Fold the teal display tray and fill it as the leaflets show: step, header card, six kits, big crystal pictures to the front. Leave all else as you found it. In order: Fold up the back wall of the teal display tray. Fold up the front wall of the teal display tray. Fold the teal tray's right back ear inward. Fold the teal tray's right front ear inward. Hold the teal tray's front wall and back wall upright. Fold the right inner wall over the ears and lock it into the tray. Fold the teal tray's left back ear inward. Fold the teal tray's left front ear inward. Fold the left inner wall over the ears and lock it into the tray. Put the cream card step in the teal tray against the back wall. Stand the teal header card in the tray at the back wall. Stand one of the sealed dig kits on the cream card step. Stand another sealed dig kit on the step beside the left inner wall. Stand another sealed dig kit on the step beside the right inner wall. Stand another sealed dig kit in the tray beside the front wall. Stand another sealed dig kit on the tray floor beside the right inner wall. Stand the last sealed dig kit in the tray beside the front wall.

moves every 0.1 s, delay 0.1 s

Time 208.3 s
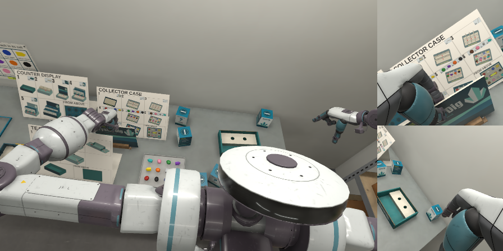C555 R684714406500600500457500590078t521489653i522621655m509554593e727672275 L423766428500600500493500400000t522453653i530435654m506434655e383664304

L501494499
L501488499
L500478500
L501465500
L504453499
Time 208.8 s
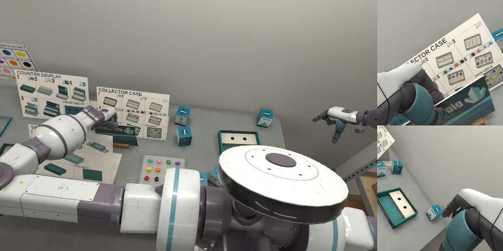C555 R684713406500600500457500590078t521489653i522621655m509554593e727672275 L423761428500600500493500400000t522453653i530435655m506434655e384662303

L507441501e502486486
L517436504e501493489
L530441506
L546457508499499500500
L558471511
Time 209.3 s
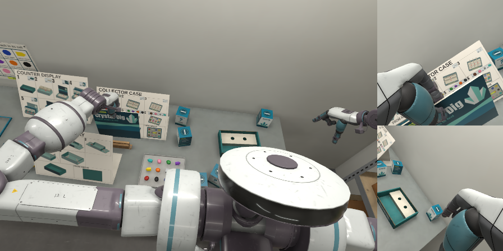C555 R684714406500600500457500590078t521489653i522621655m509554593e727672275 L432733428500600500493500400000t522453653i530435655m506435655e384657298

L566487513
L568495514500499500500
L568500514
L568500514
L569501513500499500500
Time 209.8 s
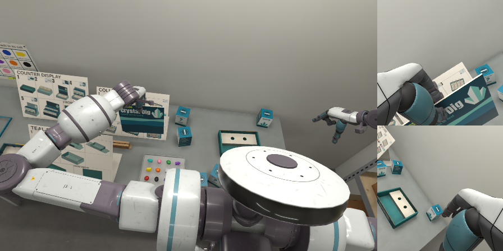C555 R684714406500600500457501590078t521489653i522621655m509554593e727672275 L465727433500600500495500400000t522453653i530435655m506435655e385677318

L569501513e525551570
L569500513
L569499513500500500500
L570500513500499500500
L569501513
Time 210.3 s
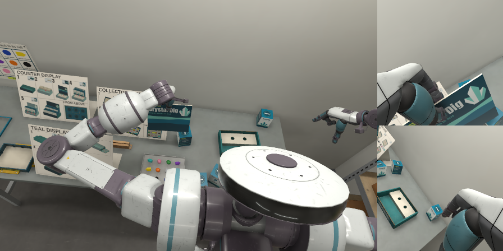C555 R684714406500600500457501590078t521489653i522621655m509554593e727672275 L500727438500600500496500400000t522453653i530435655m506435655e399702352

L569501513
L568500513e555518559
L569500512500499500500e557513556
L569500512e560510551
L569501512500499500500e562509547
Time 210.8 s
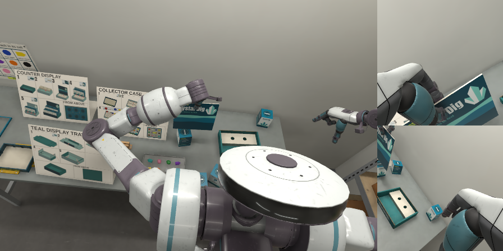C555 R684714406500600500457501590078t521489653i522621655m509554593e727672275 L534727443500600500498500400000t522453653i530435655m506435655e428714382

L568500513e563506542
L568500513e563504538
L568500513500499500500e564501533
L568500512e564498529
L568500512501499500500e564496525
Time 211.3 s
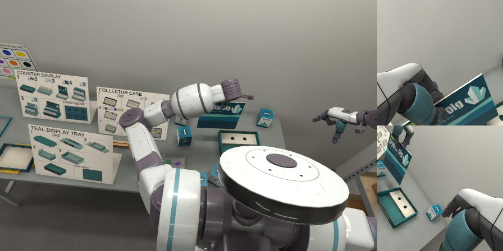C555 R684713406500600500457501590078t521489653i522621655m509554593e727672275 L569728448500600499499499400000t522453653i530435655m506435655e461717402

L568501512e564496521
L568501513e563494517
L564509512501499499500e552484515
L556520510e536469515
L535529507e514466512
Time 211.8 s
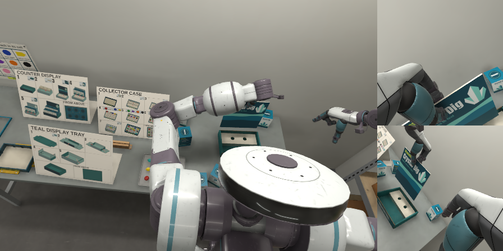C555 R684714406500600500457501590078t521489653i522621655m509554593e727672275 L603730452499600499501499400000t522453653i530435655m506435655e493713410

L514531504e499481505
L500523501
hold
hold
hold
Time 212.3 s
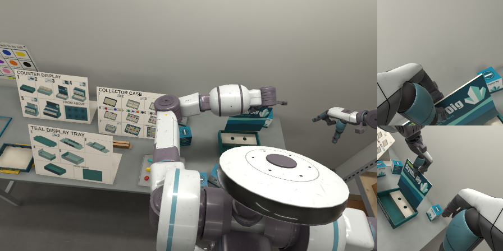C555 R684713406500600500457500590078t521489653i522621655m509554593e727672275 L609740453500600500501500400000t522453653i530435655m506435655e497705413

hold
hold
L507511505502502506500
L514522508504504511500
L514532507503503510500
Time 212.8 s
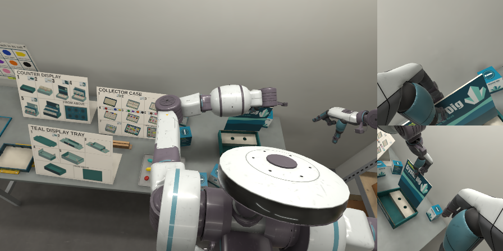C555 R684713406500600500457500590078t521489653i522621655m509554593e727672275 L611742454495600502499502400000t522453653i530435655m506435655e498705413

L509532506502501504500e510508499
L506524510
L507511515
L506501512
hold
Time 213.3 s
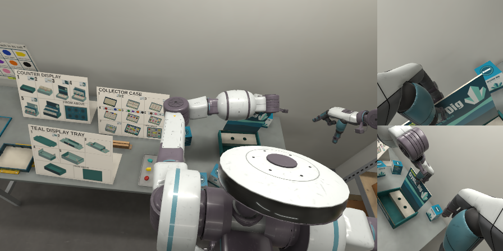C555 R684713406500600500457500590078t521489653i522621655m509554593e727672275 L615753460489599504497504400000t522453653i530435655m506435655e506707413

L501500500
L500500500
hold
L499501500
L499504500
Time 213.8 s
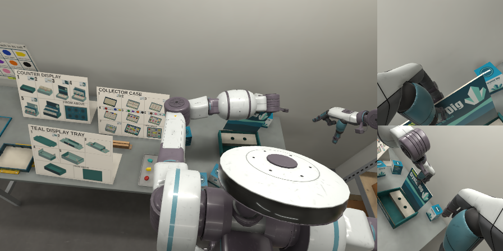C555 R684714406500600500457500590078t521489653i522621655m509554593e727672275 L616754460489599505497504400000t522453653i530435655m506435655e507707413

L500506500
L500506500
L499506500
L498506500
L498506500
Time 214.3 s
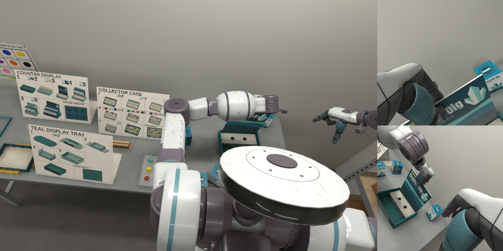C555 R684714406500600500457500590078t521489653i522621655m509554593e727672275 L616756460490599505497504400000t522453653i530435655m506435655e506708412

L498505500500500499500
L498506499
L497507499500500499500
L497506499500500499500
L496505500500500498500
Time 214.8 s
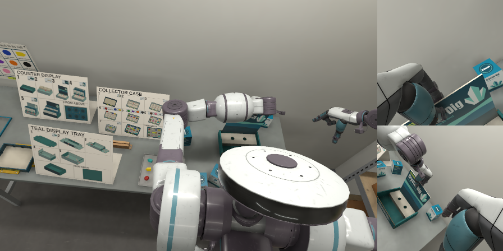C555 R684714406500600500457500590078t521489653i522621655m509554593e727672275 L614759460491599505497504400000t522453653i530435655m506435655e505710412

L496504500500500498500
L495504500500500497500
L495504500
L495505500500500497500
L496505499
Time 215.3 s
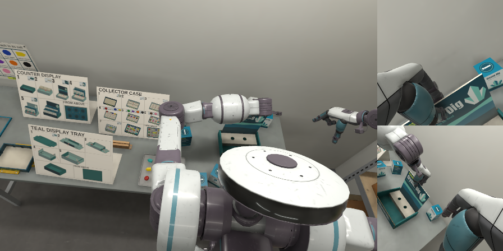C555 R684714406500600500457500590078t521489653i522621655m509554593e727672275 L612762460494600504497504400000t522453653i530435655m506435655e501713411

L496505499500500498500
L496504500501500498500e492501499
L496505500501500497500e491501499
L496505499500500497500e492503498
L496505500499500498500
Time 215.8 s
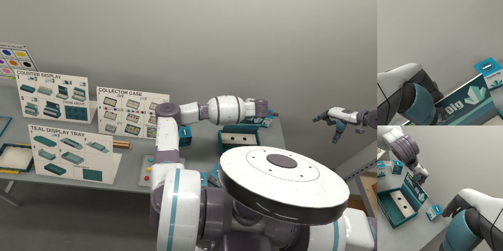C555 R684714406500600500457500590078t521489653i522621655m509554593e727672275 L611764460499600505497505400000t522453653i530435655m506435655e497714410

L496505502499500499500
L497505503498500499500
L498506502498500498500
L499504502
L499503501
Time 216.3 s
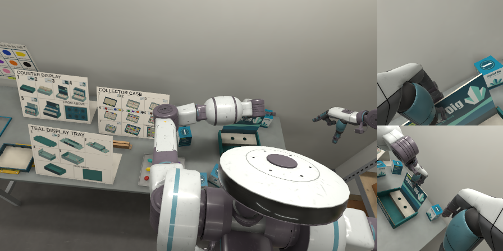C555 R684714406500600500457500590078t521489653i522621655m509554593e727672275 L609767460501600502498502400000t522453653i530435655m506435655e494716410

hold
L500501500
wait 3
Lt500489496i499508497m500504498
Lt500497499i500502499m500501499
Lt500501500i500499500m500499500
hold
Lt500501500i500499500m500499500
Lt500501500m500499500
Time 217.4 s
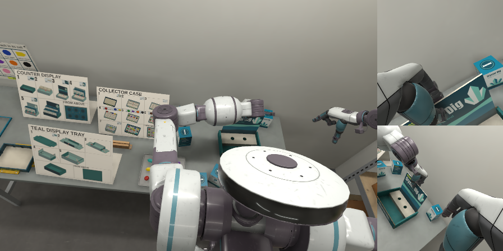C555 R684714406500600500457500590078t521489653i522621655m509554593e727672275 L609767460502600502498502400001t522455653i530432655m506433655e494717409

Lt500503500i500497500m500496500
Lt500508500i500492500m500491500
Lt500510500i500489500m500489500
Lt500511500i500488500m500488500
Lt500511500i500488500m500489500
Lm500492500
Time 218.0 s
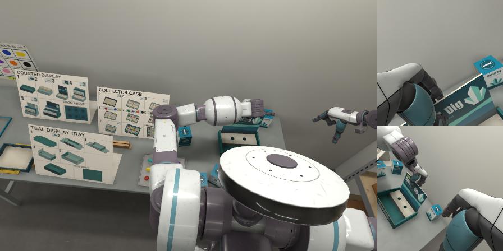C555 R684714406500600500457500590078t521489653i522621655m509554593e727672275 L609767460502600502498502400026t522466653i530420655m506419655e494717409

Lt500503500
hold
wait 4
L500498500
L500489500
L500479500
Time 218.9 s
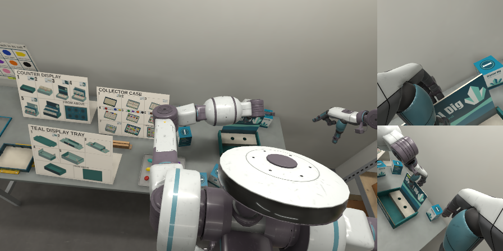C555 R684714406500600500457500590078t521489653i522621655m509554593e727672275 L609767460502600502498502400037t522471653i530414655m506413655e494717409

L500470500e500484506
L500466498500501500500e500481506
L500460493500504500500e496480506
L501462487499510500500e491481504
L501475485499518501500
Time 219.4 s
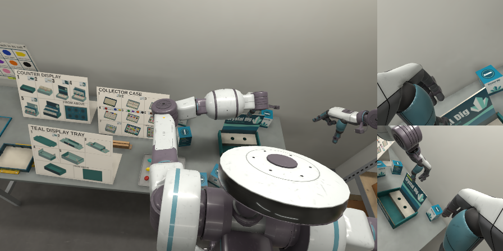C555 R684714406500600500457500590078t521489653i522621655m509554593e727672275 L609750459502600503494503400037t522471653i530414655m506413655e493710412

L500489486500525501500
L500498485500528501500
L500500483499529500500
L501500481499530500500e476496496
L501500480499530500500e477495496
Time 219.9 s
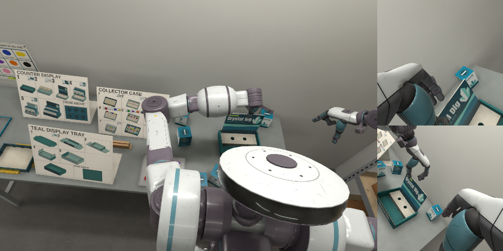C555 R684714406500600500457500590078t521489653i522621655m509554593e727672275 L609746451501600502452502412037t522471653i530414655m506413655e483706411

L502500480499529500500e481496496
L502501480499529500500e484498496
L501504481499529500500e486498496
L501507482499529500500e489499497
L501508484499529500500
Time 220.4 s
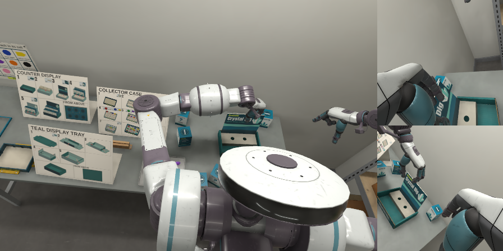C555 R684714406500600500457500590078t521489653i522621655m509554593e727672275 L609746440500600501415501447037t522471653i530414655m506413655e474704410

L501511486499529500500
L501513487499530500500
L501519487499528500500
L501534485499520500500
L501550485499511500500e502524493
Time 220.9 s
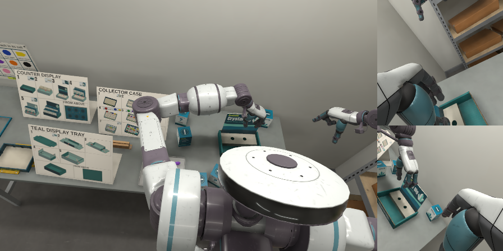C555 R684714406500600500457500590078t521489653i522621655m509554593e727672275 L609753433500600501400500493037t522471653i530414655m506413655e473705410

L500563488499505500500e501530491
L500566494e502531489
L500570497e504534488
L500566499
L500560499
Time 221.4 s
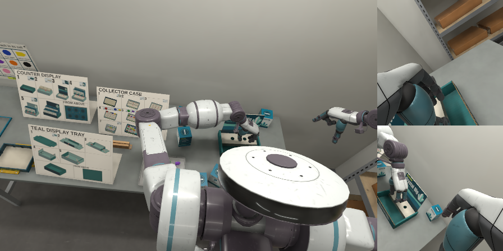C555 R684713406500600500457500590078t521489653i522621655m509554593e727672275 L609784429500600500400500500037t522471653i530414655m506413655e474720405

L500552499
L500545500
L499540501e507516493
L499528505
L500514511
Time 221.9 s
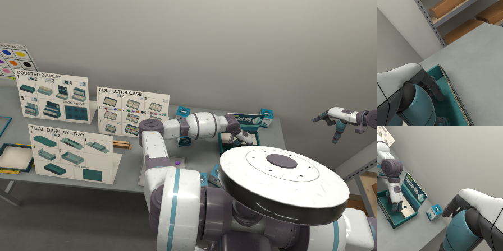C555 R684714406500600500457500590078t521489653i522621655m509554593e727672275 L609809429500600500400500500037t522471653i530414655m506413655e477732399

L500504514
L500501513
L499499509
L499500502
L500499493
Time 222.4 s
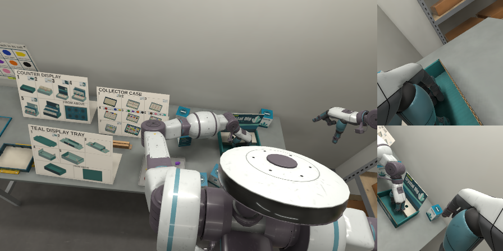C555 R684714406500600500457500590078t521489653i522621655m509554593e727672275 L609810434500600500400500500037t522471653i530414655m506413655e480733400

L500494487
L501478487
L501466492
L501473497
Le499493504
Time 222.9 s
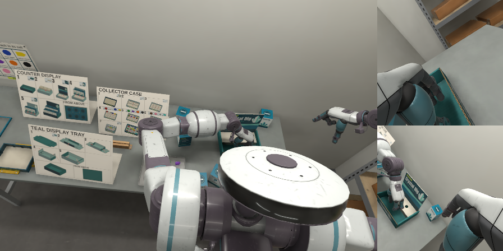C555 R684713406500600500457500590078t521489653i522621655m509554593e727672275 L610801430500600501400500500037t522471653i530414655m506413655e477731400

hold
hold
hold
hold
Ri501506498m500500504
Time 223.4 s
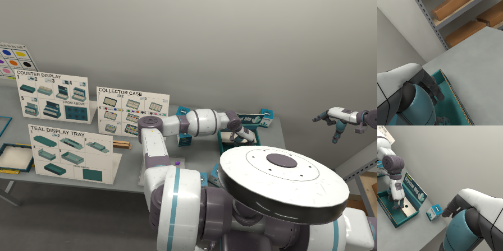C555 R684714406500600500457500590078t521489653i522621655m509554593e727672275 L609801430500600500400500500037t522471653i530414655m506413655e477729401

Rt500499499i503507498m499505524
Rt500498499i506508498m497531550 L500500500
Rt500497499i506508498m497559552
Rm499568533
Rm500539512
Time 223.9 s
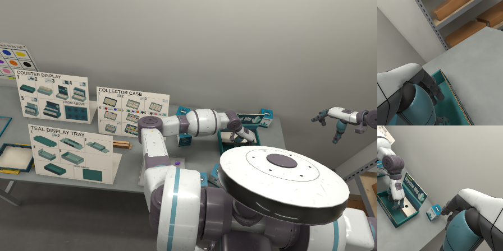C555 R684714406500600500457500590103t521487652i528625655m505596650e727672275 L609801430500600500400500500037t522471653i530414655m506413655e477729401

Ri501504499m500521501
Rm500509499
Rm500507499
R499501499500499500500t500507502i500499501m500499500 L500497500
R489508494501490500500t500510502i500495501m500493500 L500475500
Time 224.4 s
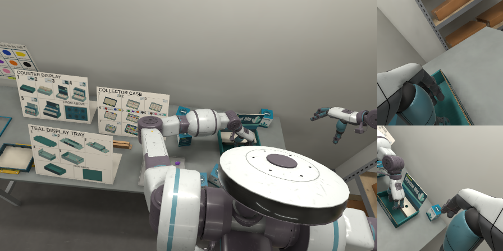C555 R684714406500600500457500590119t521486652i530630654m506630654e727672275 L609801430500600500400500500037t522471653i530414655m506413655e477729401

R477517487501480499500t500509501i500492501m500490500 L498449500500499500500
R470522483501473498500t500505500i500491500m500495500 L484438499500497500500
R469524482501471499500t500503500m500495500 L466446497500494500500e462471499
R468524482501471499500t500503500i500506498m500499500 L447461496499491501500e447475489
R467523482501472499500t500501500i500505499m500499500 L438468496499490500500e440479481
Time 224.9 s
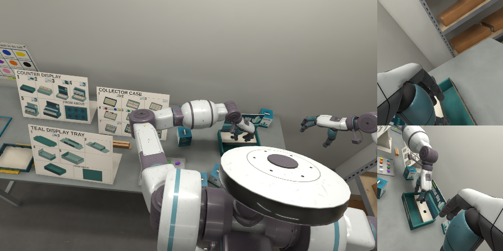C555 R672723400502600502426500568101t521497653i529617655m506620654e728673276 L601778429500600501400500494037t522471653i530413655m506413655e468719403

R468523482501472499500i500499500m500499500 L433473495499489500500e438482474
R469524482501471499500t500502500i500498500 L432474494499489500500e438482469
R470523482501471500500t500507501i500497501m500497500 L433473494499489501500e441479466
R469523482501471500500t500499500i500500499m500499500 L433473494499489501500e443478463
R469524482501472500500i500498499 L433474495499489501500e446477460
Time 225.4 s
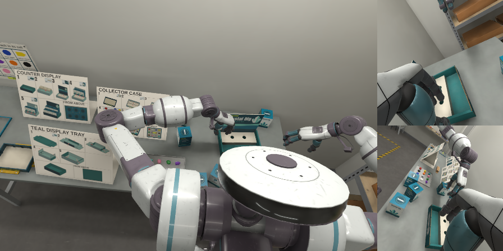C555 R656734392502600506403500524096t522502654i529619655m506618654e728674284 L568763428500600500403500476037t522471653i530413655m506413655e437709392

R469524483501472500500t500496499 L432474495500488500500e448476456
R470523483501472500500 L432473495500488500500
R470524482501472500500 L432474495499489500500
R469523482501472501500 L433474495499489501500
R470523483501471501500 L434473495499489501500
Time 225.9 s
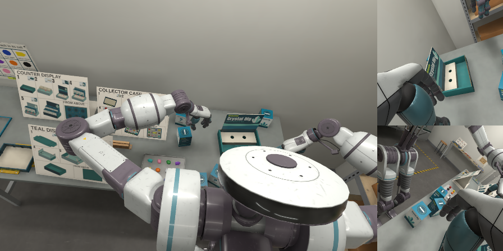C555 R640746384498600509403500475099t521498653i529618654m506618654e728678297 L534750427501600501410501457037t522471653i530413655m506413655e410698370

R470523483501471501500 L434474494499489501500
R470523483502472501500e491511539 L433473495499489500500e470472444
R470523483501472501500 L433473495500488500500e474472443
R470522483501472501500 L433473495500488500500e479474444
R470523483501472501500 L434473495500489500500
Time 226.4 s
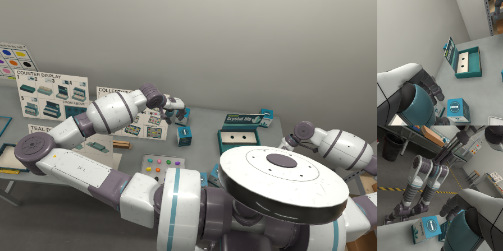C555 R624758376491599509427500431099t521498653i529618654m506618654e725683316 L501736426500600501420501440037t522471653i530413655m506413655e392685343

R470524483501472502500 L434474495499489501500
R470523484500472502500 L434473495499489501500
R470522484500472502500 L434473495499489500500
R472522484501473501500 L433473495500489500500
R474519486501476501500e474516539 L435474495500489500500
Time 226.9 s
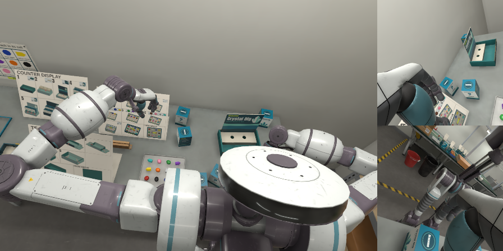C555 R608770368484599505469499405099t521498653i529618654m506618654e716693338 L467723425500600500433500425037t522471653i530413655m506413655e384674317

R483512491500485501500 L444477495500490501500
R493505497 L458483496500492501500
L477491498
R502500500500500500500 L492496500
R501500500
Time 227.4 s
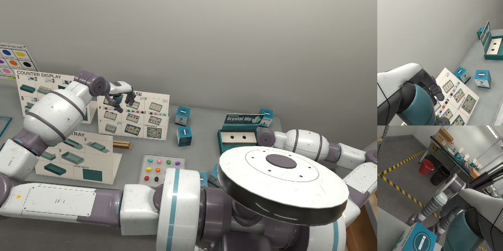C555 R602774365483598502486500401099t521498653i529618654m506618654e710698349 L445714424500600500444500417037t522471653i530413655m506413655e383669301

hold
hold
hold
R501520502t500503500i500497500m500498500
R502539505500499500500t500505500i500495500m500495500
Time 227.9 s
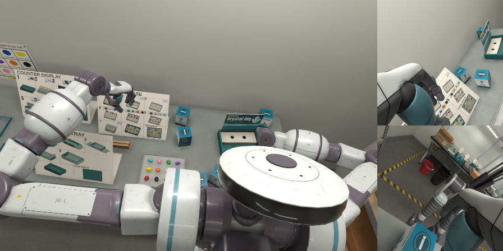C555 R602775365483598502487500401099t521498653i529618654m506618654e710698349 L445714424500600500443500418037t522471653i530413655m506413655e383669302

R502544505t500505501i500496501m500498500
R502533506t500502500m500499500e495511503
R501524504t500501500i500499500m500499500
R500518502501499500500
R500510501
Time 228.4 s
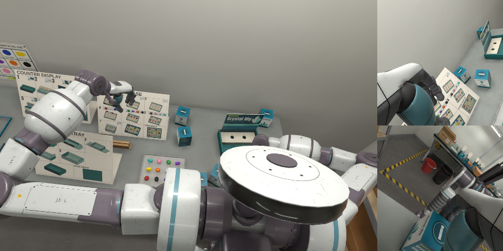C555 R603792368483598502488499401090t522503653i529613655m506614654e707705350 L446714425499600500443500418037t522471653i530413655m506413655e383669302

hold
hold
hold
Rt500502500i500498500m500498500
Rt500505500i500494500m500495500
Rt500505500m500495500
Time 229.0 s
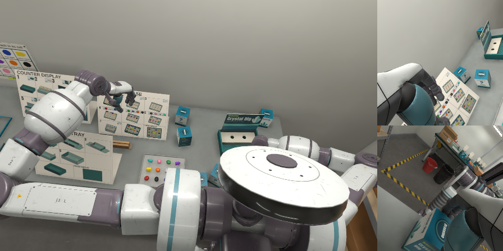C555 R603794368483598502488500401087t522504653i529611654m506612654e706706350 L446714424500600500443500418037t522471653i530413655m506413655e383669302

Rt500505500i500494500m500495500
Rt500505500i501500500m500495500
Rt500505500m500495500
Rt500505500m500495500
Rt500501500i500498500m500499500
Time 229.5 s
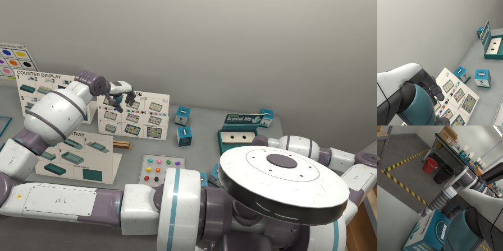C555 R603794368483598502488500401075t522511653i530608654m506605654e706706350 L446714424500600500443500418037t522471653i530413655m506413655e383669302

Rt500505500i499494500m500499500
Rt500509500i499492500m500498500
Rt500511500i500493500m500497499
Rt500511499i500493500m500495499
hold
Ri500493500
hold
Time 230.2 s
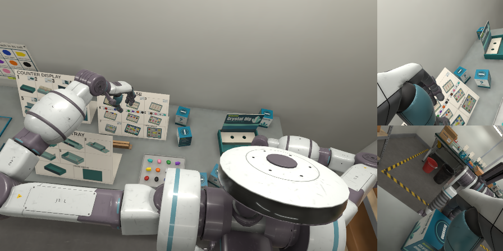C555 R603794368483598502488500401071t522513653i530604655m506605654e706706350 L446714424500600500443500418037t522471653i530413655m506413655e383669302

hold
R500493499
R500484500
R500471501
R500462503500501500500
R501455511500505500500e507479498
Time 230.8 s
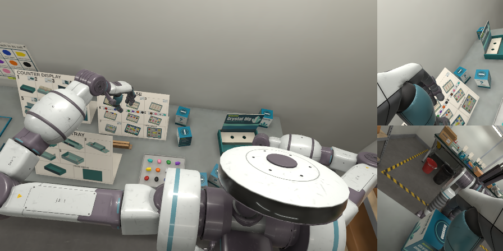C555 R603788368483598502488500401071t522513653i530604655m506604654e707704350 L446714425500600500443500418037t522471653i530413655m506413655e383669302

R503456521499511500500e508477496
R505468535499519500500e508482493
R506484545499525500500e508490492
R508495550500529500500e507495492
R508498553500530500500e506496493
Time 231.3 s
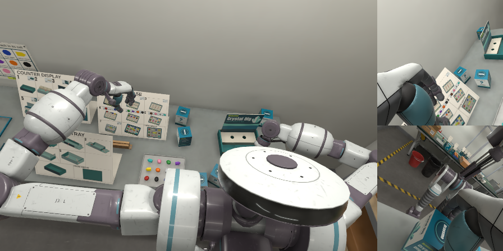C555 R605771381484599505465500406071t522513653i530604655m506604654e711695347 L445714424500600500443500418037t522471653i530413655m506413655e383669302

R508497554501530500500e504496495
R507497553501529500500e502497497
R507498553501529500500e501499498
R507497554501529500500e500498500
R507498554501529500500e499498501
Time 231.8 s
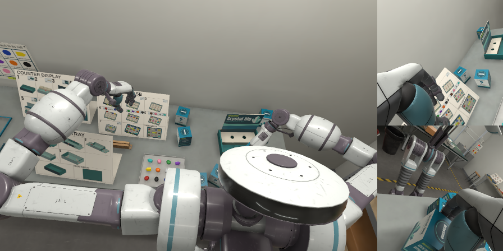C555 R610769407489599512424500435071t522513653i530604655m506604654e712694346 L446714424500600500443500418037t522471653i530413655m506413655e383669302

R507498553501529500500e499498503
R507498553502529500500e498498504
R507499550502528500500e497499506
R505502542502523500500e496500506
R504506532501517500500e496501505
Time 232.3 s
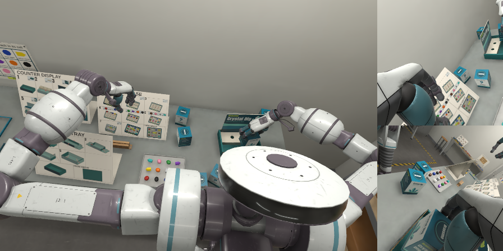C555 R616768433497599516402500480071t522513653i530604655m506604654e711693348 L446714425500600500443500418037t522471653i530413655m506413655e383669302

R502507517501510500500e498502503
Re500501500
hold
R500499500
R500500500
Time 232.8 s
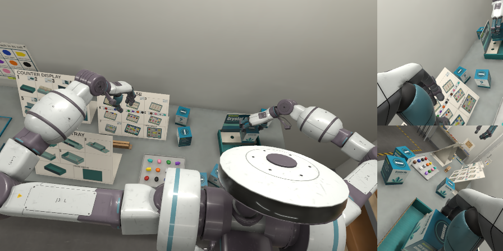C555 R617770442500599517400500496071t522513653i530604655m506604654e710693350 L446714425500600500443500418037t522471653i530413655m506413655e383669302

R500507508
R502517522501499500500 L500500500
R502527528500498500500
R502530522e486513515
R500525512
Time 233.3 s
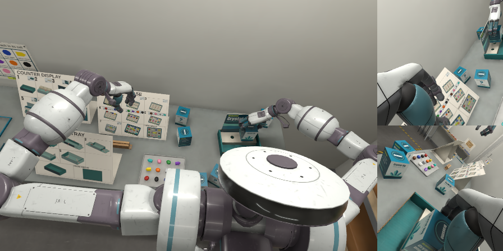C555 R618776448499599517400500495071t522513653i530604655m506604654e706697354 L446714424499600500443500418037t522471653i530413655m506413655e383669302

R501518504
R500511501
R500507500
R500505500
R500503501
